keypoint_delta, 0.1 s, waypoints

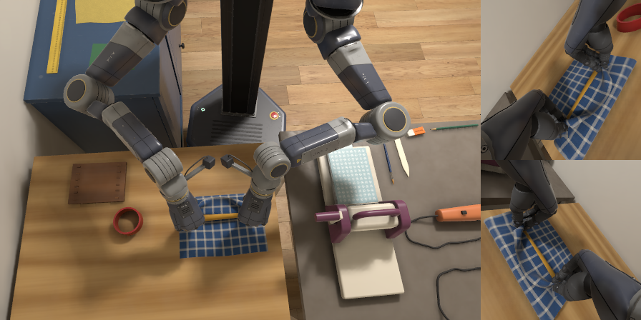R -94 897 165, -7 99 13, 46 15 -87, 0, tips 15 38 125, 24 47 125, 4 47 125, -12 47 122, -28 49 109. L 59 897 176, 5 99 14, 33 -15 93, 0, tips 13 -39 125, 19 -51 126, 4 -48 126, -12 -47 122, -27 -48 110. Base. Camera 939, 4 94 35, 100 -4 0

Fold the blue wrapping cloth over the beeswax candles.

R500498492t501500498i498509501m500510500r500512500l501510501 L500500492501499504499501496t502500498i502492501m500491499r500488500l498487501 B500500500
